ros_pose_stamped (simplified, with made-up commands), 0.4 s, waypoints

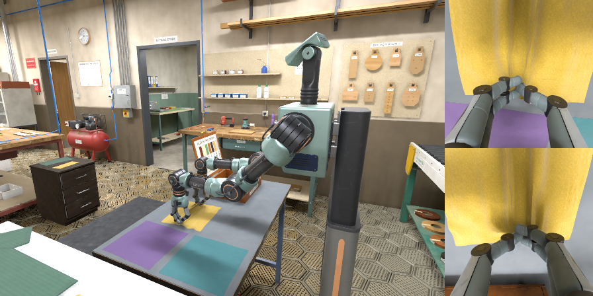R 607 -105 816, 2 7 -100, 100 5 2, 0, tips 0 -2 141, 12 2 143, -12 9 145. L 601 102 815, 3 -7 -100, -100 -6 -3, 0, tips 0 3 142, 12 -3 144, -12 -3 144. Base. Camera -59 1002 1458, 42 -88 -24, -90 -43 0
right_pose: {position: {x: 0.6066, y: -0.1047, z: 0.8163}, orientation: {x: -0.688, y: -0.725, z: -0.031, w: 0.016}}
right_gripper: {position: 0.0000}
right_thumb: {thumb_x: 0.0000, thumb_y: -0.0020, thumb_z: 0.1412}
right_index: {index_x: 0.0115, index_y: 0.0018, index_z: 0.1432}
right_middle: {middle_x: -0.0115, middle_y: 0.0094, middle_z: 0.1452}
left_pose: {position: {x: 0.6005, y: 0.1024, z: 0.8148}, orientation: {x: 0.726, y: -0.687, z: 0.035, w: 0.013}}
left_gripper: {position: 0.0000}
left_thumb: {thumb_x: 0.0000, thumb_y: 0.0033, thumb_z: 0.1416}
left_index: {index_x: 0.0115, index_y: -0.0032, index_z: 0.1442}
left_middle: {middle_x: -0.0115, middle_y: -0.0033, middle_z: 0.1436}
base: {forward: 0.0000, left: 0.0000, turn_left: 0.000}

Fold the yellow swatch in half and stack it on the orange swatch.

right_pose: {position: {x: 0.6047, y: -0.1051, z: 0.8182}, orientation: {x: -0.688, y: -0.725, z: -0.030, w: 0.019}}
right_thumb: {thumb_x: 0.0000, thumb_y: 0.0007, thumb_z: 0.1404}
right_index: {index_x: 0.0115, index_y: -0.0013, index_z: 0.1421}
right_middle: {middle_x: -0.0115, middle_y: 0.0017, middle_z: 0.1423}
left_pose: {position: {x: 0.5996, y: 0.1025, z: 0.8174}, orientation: {x: 0.726, y: -0.687, z: 0.034, w: 0.015}}
left_thumb: {thumb_x: 0.0000, thumb_y: -0.0006, thumb_z: 0.1396}
left_index: {index_x: 0.0115, index_y: 0.0030, index_z: 0.1423}
left_middle: {middle_x: -0.0115, middle_y: 0.0018, middle_z: 0.1425}
base: {forward: 0.0001, left: 0.0000, turn_left: 0.000}
